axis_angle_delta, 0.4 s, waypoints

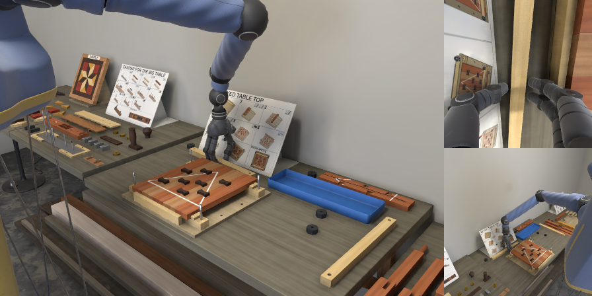R 737 -453 33, 0 -1 -100, -87 49 0, 38, tips 0 -31 177, 15 29 178, -15 29 178. Base. Camera -776 -993 724, 88 31 -37, 32 -95 -2

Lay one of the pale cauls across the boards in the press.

position: 0.0 0.0 -0.4; rotation: -0.12 -0.99 -0.10 0.2; gripper: 2.2; thumb: 0.0 0.9 -0.2; index: 0.0 -0.7 -0.1; middle: 0.0 -0.8 -0.1
base: 0.0 0.0 0.0
